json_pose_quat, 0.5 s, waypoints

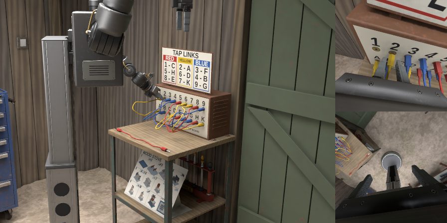R 378 -77 1444, 0 0 -100, 0 -100 0, 110. L 434 690 982, 67 38 -64, 49 -87 0, 26. Base. Camera 12 -1576 1510, 20 95 -26, 98 -20 2
{"right": {"position": [0.378, -0.077, 1.444], "rotation": [0.000, -1.000, 0.000, 0.000], "gripper": 0.110}, "left": {"position": [0.434, 0.690, 0.982], "rotation": [0.106, -0.876, -0.231, -0.410], "gripper": 0.026}, "base": [0.000, 0.000, 0.000]}

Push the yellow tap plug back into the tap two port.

{"right": {"position": [0.378, -0.077, 1.443]}, "left": {"rotation": [0.106, -0.876, -0.232, -0.410], "gripper": 0.000}}
